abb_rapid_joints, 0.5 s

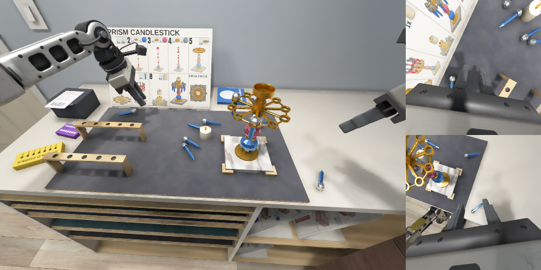R joints 126 81 -110 122 -81 76 10, 408 -296 190, 36 22 -90, 52 -85 0, 42. L joints 86 38 -79 61 -85 81 -54, 604 241 105, 16 -28 -94, -96 -26 -9, 24. Torso joints 335. Base. Head 3 44. Camera 122 5 412, 72 4 -69, 6 -100 0
T_ROB_R: MoveAbsJ [126.3,81.0,-110.0,121.8,-80.9,75.7,9.7], vmax, fine, tool0;
T_ROB_R: g_MoveTo 41.9;
T_ROB_L: MoveAbsJ [85.9,37.8,-78.8,60.5,-85.3,81.0,-54.1], vmax, fine, tool0;
T_ROB_L: g_MoveTo 23.7;
Set_torso [334.8];
Set_base [0.0,0.0,0.0];
Set_head [3.3,43.9];

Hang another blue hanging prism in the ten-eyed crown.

T_ROB_R: MoveAbsJ [126.3,81.0,-110.0,121.8,-80.9,75.7,9.6], vmax, fine, tool0;
T_ROB_L: MoveAbsJ [85.5,27.6,-86.2,39.9,-97.4,76.8,-58.4], vmax, fine, tool0;
